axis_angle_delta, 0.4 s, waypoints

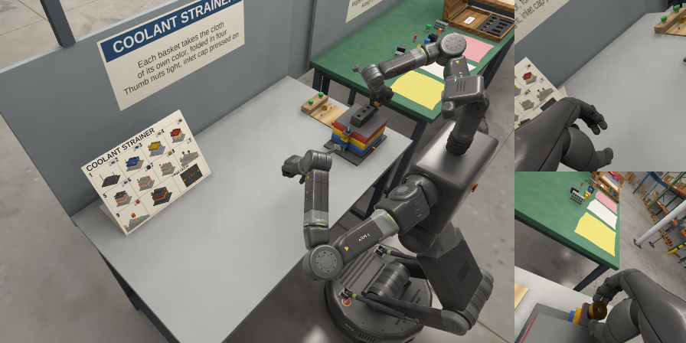R 412 -286 160, 1 0 -100, -21 -98 -1, 25, tips 14 26 124, 24 66 125, 6 65 125, -10 43 56, -22 42 51. L 397 281 163, -1 -9 -100, -99 17 0, 28, tips 15 -25 124, 24 -68 125, 6 -69 125, -10 -40 66, -22 -39 59. Base. Camera -93 1021 1188, 45 -48 -75, -73 -68 0

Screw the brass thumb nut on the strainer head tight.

right position: 0.1 0.1 -0.1; rotation: -0.02 0.48 0.88 0.4; gripper: 2.9; thumb: 0.1 -0.2 0.0; index: 0.0 0.3 0.0; middle: 0.0 0.2 0.0; ring: 0.0 0.0 0.0; little: 0.0 0.0 0.0
left position: 0.1 0.0 0.0; rotation: -0.01 1.00 -0.04 0.1; gripper: 2.9; thumb: 0.0 0.0 0.0; index: 0.0 0.1 0.0; middle: 0.0 0.1 0.0; ring: 0.0 0.0 0.0; little: 0.1 0.0 -0.1
base: 0.0 0.0 0.0
